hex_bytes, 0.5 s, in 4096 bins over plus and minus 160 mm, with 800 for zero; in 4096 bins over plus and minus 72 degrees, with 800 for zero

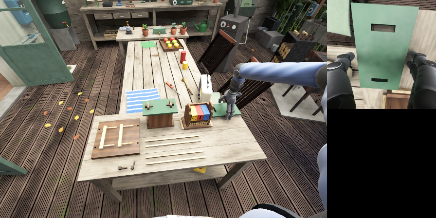R 477 834 770, 0 100 4, 12 4 -99, 148, tips 0 -86 177, 15 85 178, -15 85 178. Base. Camera 863, 0 73 68, 100 0 0

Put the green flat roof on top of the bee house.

8047F08277C77F880E068800800800800800800800800800800800800
